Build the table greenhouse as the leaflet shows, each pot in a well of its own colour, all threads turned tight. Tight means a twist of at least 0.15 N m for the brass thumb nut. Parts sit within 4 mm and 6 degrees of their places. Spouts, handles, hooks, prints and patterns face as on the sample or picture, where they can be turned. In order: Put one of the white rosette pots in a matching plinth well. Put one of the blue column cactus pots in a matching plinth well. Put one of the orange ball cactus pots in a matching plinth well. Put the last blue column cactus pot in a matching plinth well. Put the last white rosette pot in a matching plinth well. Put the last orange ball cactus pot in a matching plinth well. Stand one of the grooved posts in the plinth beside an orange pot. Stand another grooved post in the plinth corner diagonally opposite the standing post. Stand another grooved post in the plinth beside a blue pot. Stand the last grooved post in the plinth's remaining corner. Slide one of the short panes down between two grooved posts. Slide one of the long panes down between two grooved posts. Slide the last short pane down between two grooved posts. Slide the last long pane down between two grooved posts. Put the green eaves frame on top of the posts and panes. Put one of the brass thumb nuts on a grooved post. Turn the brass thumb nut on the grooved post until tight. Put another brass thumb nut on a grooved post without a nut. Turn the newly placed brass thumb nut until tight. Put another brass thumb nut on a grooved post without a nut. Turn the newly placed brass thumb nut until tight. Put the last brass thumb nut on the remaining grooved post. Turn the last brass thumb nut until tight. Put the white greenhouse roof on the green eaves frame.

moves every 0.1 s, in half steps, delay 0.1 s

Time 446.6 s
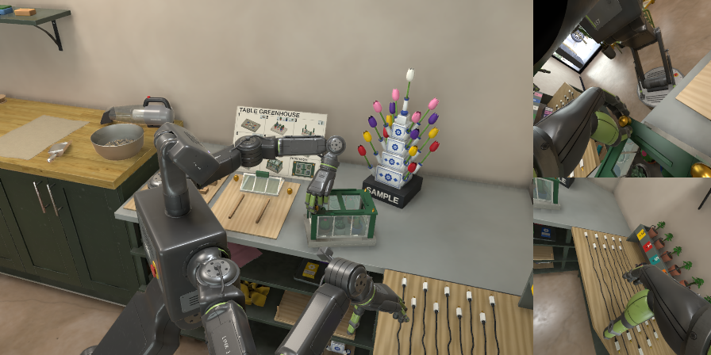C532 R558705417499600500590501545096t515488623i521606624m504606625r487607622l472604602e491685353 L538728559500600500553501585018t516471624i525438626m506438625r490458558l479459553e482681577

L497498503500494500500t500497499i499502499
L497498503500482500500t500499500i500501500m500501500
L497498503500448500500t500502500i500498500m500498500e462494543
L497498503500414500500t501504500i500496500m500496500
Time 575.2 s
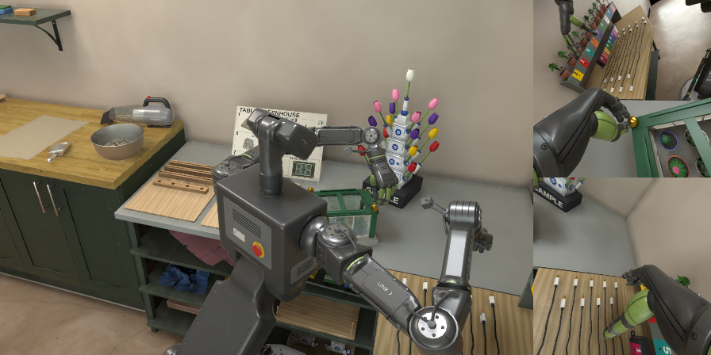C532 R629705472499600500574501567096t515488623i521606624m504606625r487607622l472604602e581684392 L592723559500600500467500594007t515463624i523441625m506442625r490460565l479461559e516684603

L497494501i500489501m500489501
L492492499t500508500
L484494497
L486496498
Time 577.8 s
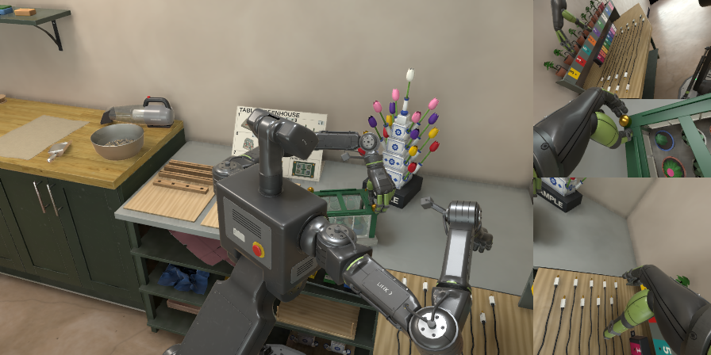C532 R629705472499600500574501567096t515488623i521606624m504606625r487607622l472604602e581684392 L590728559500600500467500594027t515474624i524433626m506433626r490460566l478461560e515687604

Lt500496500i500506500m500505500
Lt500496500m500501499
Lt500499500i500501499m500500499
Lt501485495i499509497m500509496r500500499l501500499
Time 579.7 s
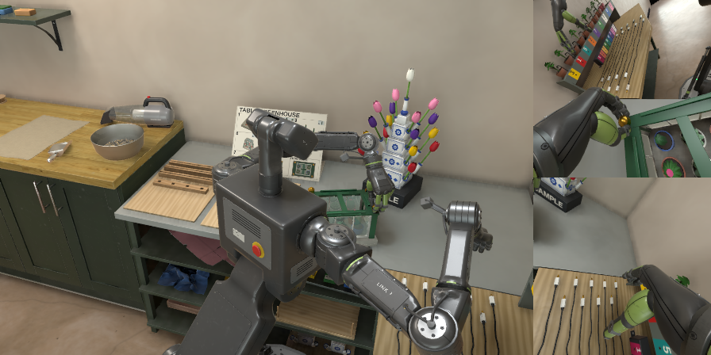C532 R628705471499600500574501567096t515488623i521606624m504606625r487607622l472604602e581684392 L590728559500600500467501595015t515468623i524440625m506438625r490458556l478459551e514688604

L497498501t504471488i497515495m500515494r500499499
Lt505470487i497516494m500516493
hold
Lt504477491i498512495m499513494
Lt503482494i498510496m499510496
L496496500t503483495i498509497
L497492501t503481494i498510497m500511496
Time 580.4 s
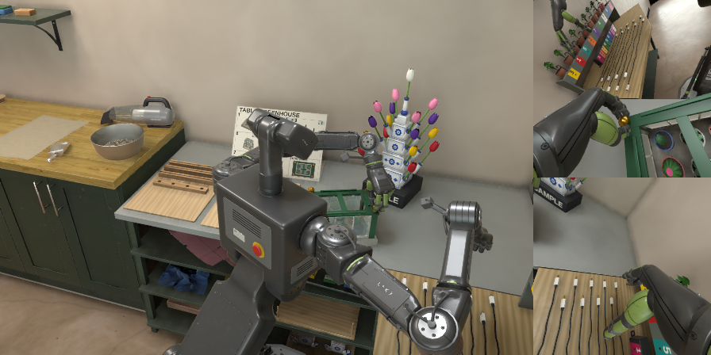C532 R629705472499600500574501567096t515488623i521606624m504606625r487607622l472604602e581684392 L590728559500600500467500595015t515468623i524440625m505437625r490457556l478458551e515687604

Lt504477492i498512496m500512495
Lt504475490i497514495m500514494
Lt504476490i497513495m500513494
Lt503477491i497512495
Lt503478492m500512495
L498500499
Re499500502 L497504501e500494500
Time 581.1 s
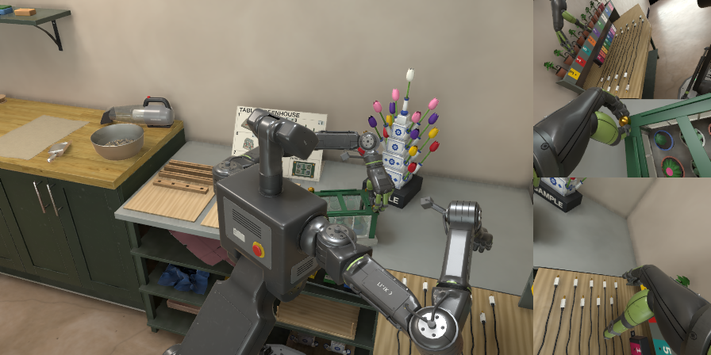C532 R629705472499600500574501567096t515488623i521606624m504606625r487607622l472604602e581684392 L590728559500600500467500595015t515468624i524440625m506437625r490457556l478458551e515687604

hold
L497502501
hold
Lt504477491
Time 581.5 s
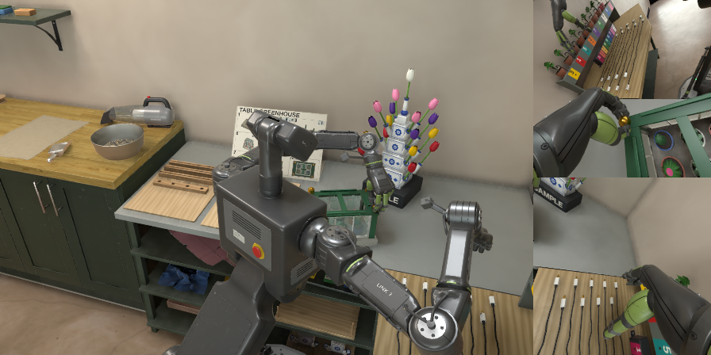C532 R629705471499600500574501567096t515488623i521606624m504606625r487607622l472604602e581684392 L590728559500600500467500595015t515468624i524440625m506437625r490457556l478458551e514686604

Lt503482494i498509497m500510496
Lt501494498i499503499m500503499
Lt500501500i500499500m500499500
Lt500503500i500497500m500497500
Lt500505500i500495500m500495500
Lt500506500i500493500m500494500r500501504l500501504
Li500494500m500496500r500501503l500501503
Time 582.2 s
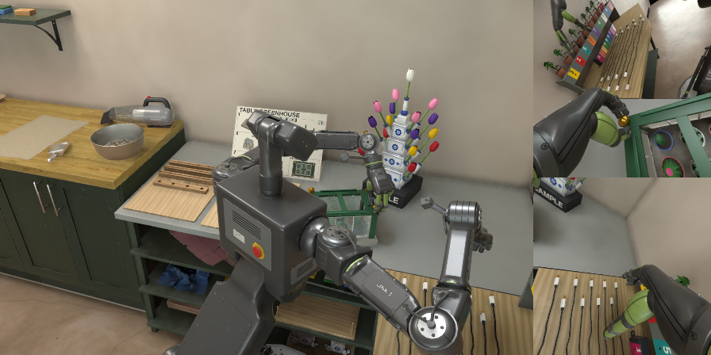C532 R629705472499600500574501567096t515488623i521606624m504606625r487607622l472604602e581684392 L590729559500600500467500594024t515472624i524435625m506433626r490457556l478458551e514687604

Lt500502501i500497500m501499500r500502506l501502505
Lr500501504l500500503
Ll500500503
Lr500500502l500500502
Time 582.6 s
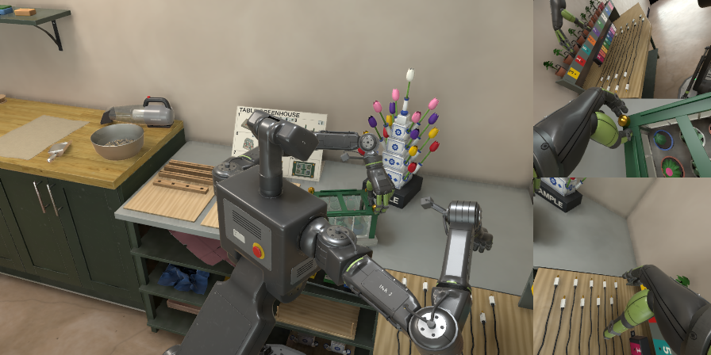C532 R629705472499600500574501567096t515488623i521606624m504606625r487607622l472604602e581684392 L590729559500600500467500594030t514476625i524430625m507431626r490459562l478460556e514687604

Lr500500502
Lr500500502l500500501
L496494498t501501500m500499500r500500502l500500501
L496480500r500500502l501501502
L495460502l501500501
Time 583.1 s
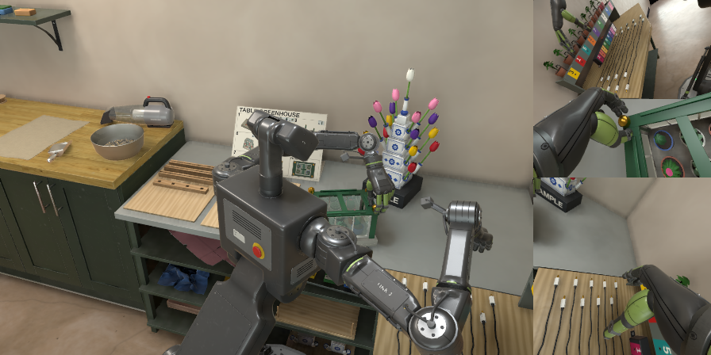C532 R629705472499600500574501567096t515488623i521606624m504606625r487607622l472604602e581684392 L590728559500600500467500594031t515476625i524430625m507430626r490459565l478460558e514687604

L486440512500494500500l501501501
L473430523500488500500
L453442543500480500500
L437462562500474500500e420478544
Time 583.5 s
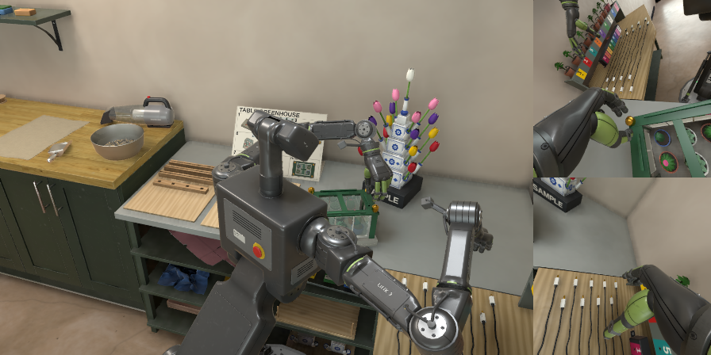C532 R629705471499600500574501567096t515488623i521606624m504606625r487607622l472604602e581684392 L587716563500600500461500592032t515477625i524430625m507430626r490459566l479461560e511681606

Re502506501 L428486572501468498500e406490547
L426504573500466500500e398500541
L425516570500466500500e399508533
L425518568502468501500e396508525
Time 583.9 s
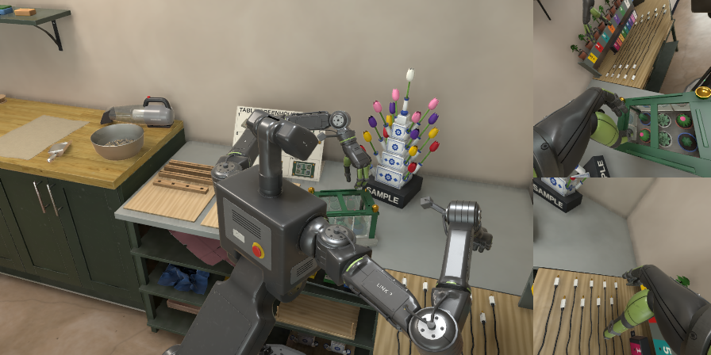C532 R628705472499600500574501567096t515488623i521606624m504606625r487607622l472604602e582686392 L570714580500600500438500578032t515477625i524430625m507430626r490459566l479461560e486680617

L424518572502468501500e394512518
L422518571500468500500e396514510
L420520570500466500500e393514502
L420520570500466500500e394510494
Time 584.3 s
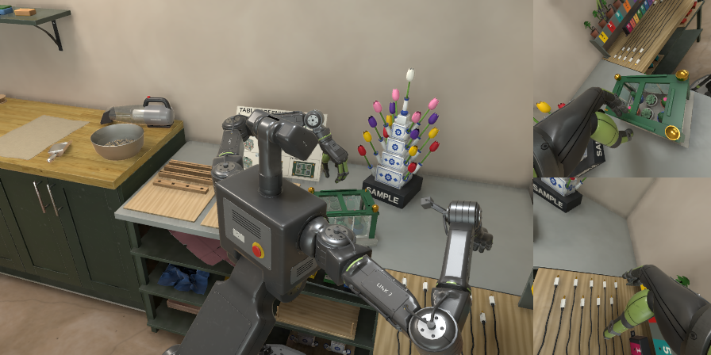C532 R629705472499600500574501567096t515488623i521606624m504606625r487607622l472604602e581685392 L555718593500600501423500563032t515477625i524430625m507430626r490459566l479461560e468682620

L420520570500466500500e397508487
L421520568500468500500
L419520568499468502500
L418520565499466502500
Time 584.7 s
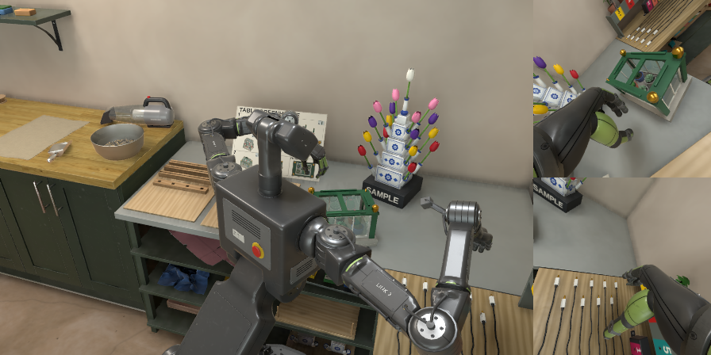C532 R628705472499600500574501567096t515488623i521606624m504606625r487607622l472604602e582685392 L536724610500600501408500539032t515477625i524430625m507430626r490459566l479461560e441685616

L418520565500466500500
L419518563500468500500
L417520562500468500500
L417520562500468500500
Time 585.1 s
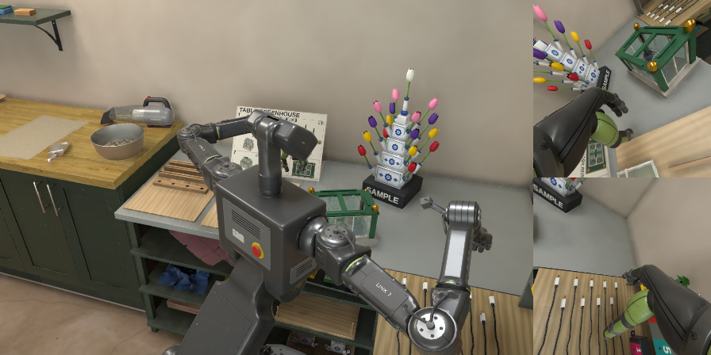C532 R628705472499600500574501567096t515488623i521606624m504606625r487607622l472604602e582685392 L520727622500600500402500518032t515477625i524430625m507430626r490459566l479461560e428686610

L416520560500466500500
L416520560500466500500
L415520557499468502500
L412520558499466502500
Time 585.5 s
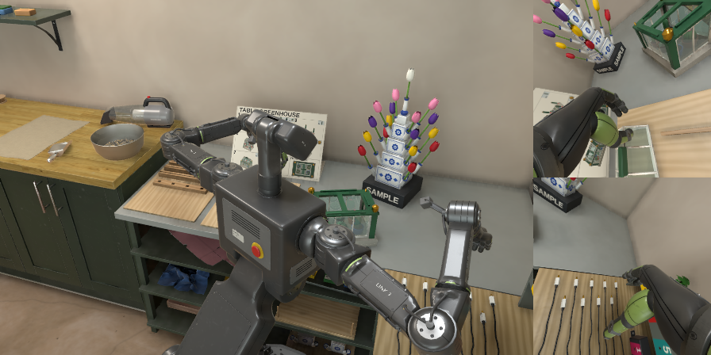C532 R628705472499600500574500567096t515488623i521606624m504606625r487607622l472604602e582685392 L499733637500600500401500489032t515477625i524430625m507430626r490459566l479461560e412687598

L415520557500466500500e462502462
L412520558502466501500e467504466
L414520555502468501500e472502469
L412522554500468500500e473500471
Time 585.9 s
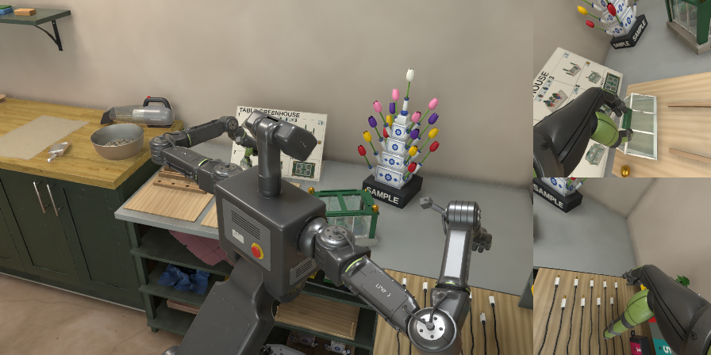C532 R628705472500600500574500567096t515488623i521606624m504606625r487607622l472604602e582686392 L482737648500600500405500468032t515477625i524430625m507430626r490459566l479461560e406687592

L415530551500468500500
L419538548500470500500
L431550540499474502500
L448556530499480502500
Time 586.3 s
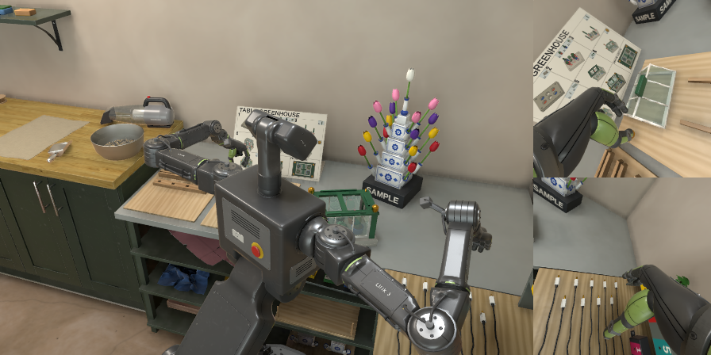C532 R628705472500600500574500567096t515488623i521606624m504606625r487607622l472604602e581685392 L464744658500600500415500447032t515477625i524430625m507430626r490459566l479461560e402687586

L471552518500488500500
L487542510502494501500
L496524505
hold
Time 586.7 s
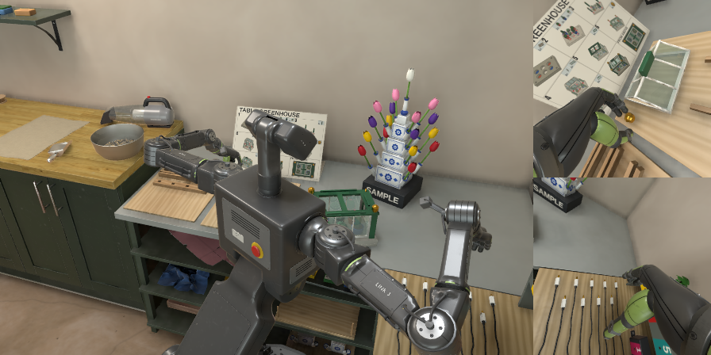C532 R628705472500600500574500567096t515488623i521606624m504606625r487607622l472604602e581685392 L458755662499600500420499440032t515477625i524430625m507430626r490459566l479461560e402687587

hold
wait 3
L504500500
L507500499
hold
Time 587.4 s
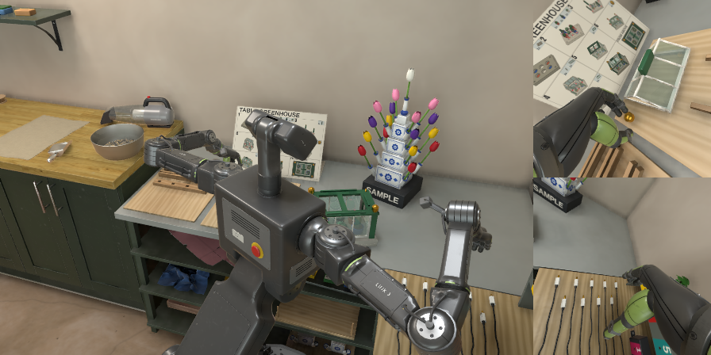C532 R628705472500600500574500567096t515488623i521606624m504606625r487607622l472604602e581685392 L458755662499600500420499440032t515477625i524430625m507430626r490459566l479461560e402687587

hold
hold
L506490507500490500500
L511484511498480499500
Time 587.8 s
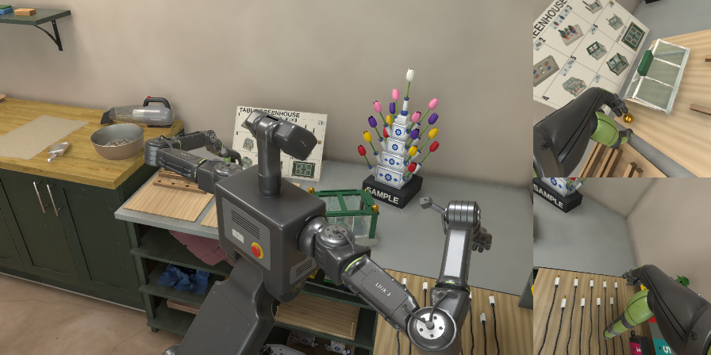C532 R628705472500600500574500567096t515488623i521606624m504606625r487607622l472604602e582685392 L458755662499600500420499440032t515477625i524430625m507430626r490459566l479461560e402687587

L513486514498476499500
L513494514500476500500
L509508508500482500500
L505518504
